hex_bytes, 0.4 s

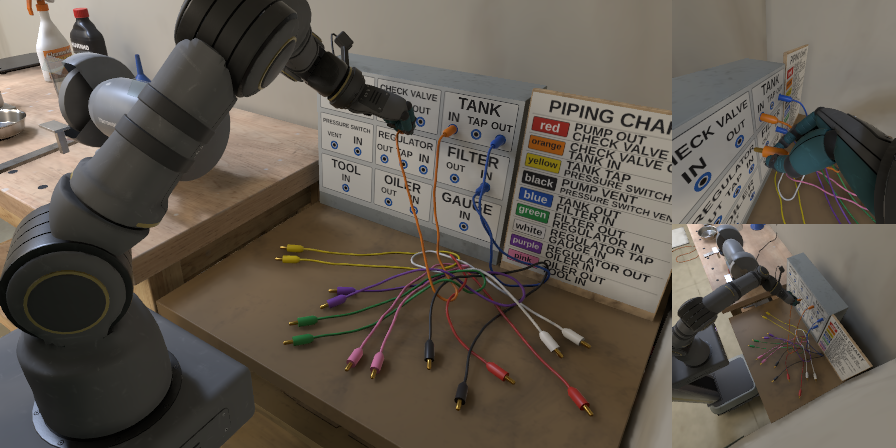R 109 314 832, 40 75 53, 80 0 -60, 2, tips 15 28 105, 15 48 106, 5 38 53. Base. Camera 550, 0 51 86, 100 1 0

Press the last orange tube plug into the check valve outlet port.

82980082F80080480AFFF7F576F8497DB8A4860800800800800800800
